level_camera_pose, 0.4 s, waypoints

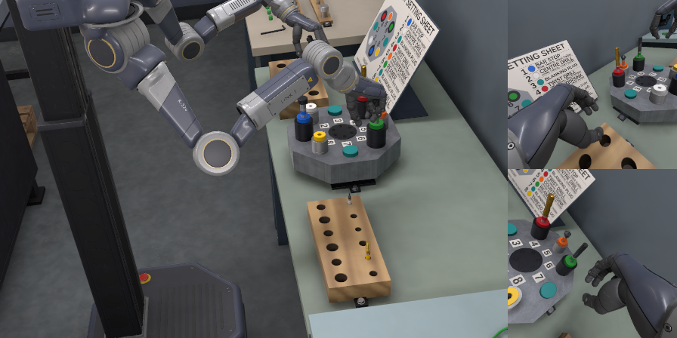R 190 830 1339, 5 100 3, 86 -5 50, 18, tips 15 30 125, 24 63 125, 6 64 125, -10 41 65, -21 39 59. L 90 867 1765, 4 88 -48, -93 21 31, 30, tips 15 -25 124, 24 -69 125, 6 -69 125, -10 -40 66, -22 -39 60. Base. Camera 1820, -5 58 81, 100 9 0
R547707585505600503586495550018t500500500i500500500m500500500r500500500l500500500 L522717691504588452407521531030t500500500i500500500m500500500r500500500l500500500 B500500500

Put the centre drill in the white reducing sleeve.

R535734558504600502586495550018t500499500i499501500r500499501 Lt500501500i500499500
